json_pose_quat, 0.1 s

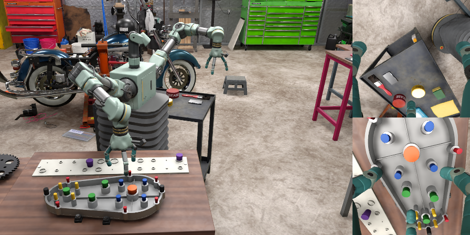R 279 -652 1174, 0 0 -100, -35 -94 0, 99, tips 0 -58 147, 50 29 147, -50 29 147. L 414 435 1300, 0 0 -100, 0 -100 0, 142, tips 0 82 147, 71 -41 147, -71 -41 147. Base. Camera 840 -1623 1909, -29 86 -42, 94 33 1
{"right": {"position": [0.279, -0.652, 1.174], "rotation": [0.001, -0.984, 0.177, 0.000], "gripper": 0.099, "thumb": [0.000, -0.058, 0.147], "index": [0.050, 0.029, 0.147], "middle": [-0.050, 0.029, 0.147]}, "left": {"position": [0.414, 0.435, 1.300], "rotation": [0.000, 1.000, 0.000, -0.001], "gripper": 0.142, "thumb": [0.000, 0.082, 0.147], "index": [0.071, -0.041, 0.147], "middle": [-0.071, -0.041, 0.147]}, "base": [0.000, 0.000, 0.000]}

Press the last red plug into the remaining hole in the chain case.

{"done": true}
